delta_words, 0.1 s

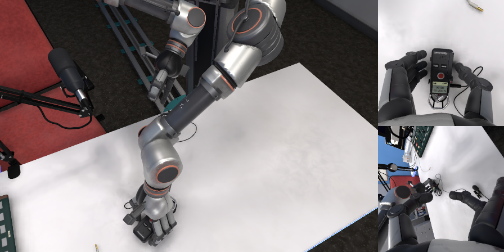R -105 572 539, -42 58 -70, -4 75 66, 30, tips 0 -25 129, 23 103 129, 0 23 131, -23 103 129. L -108 730 236, -21 94 -27, -76 1 65, 57, tips 0 38 145, 23 -37 147, 0 -37 146, -23 -37 146. Base. Camera 757, 0 79 62, 100 0 0

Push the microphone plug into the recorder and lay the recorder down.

R right 0 close 1t500500500i500499501m500500500r500500500 L right 6 up 26 away 7 open 1t500500500i500500500m500500500r500500500 B500500500
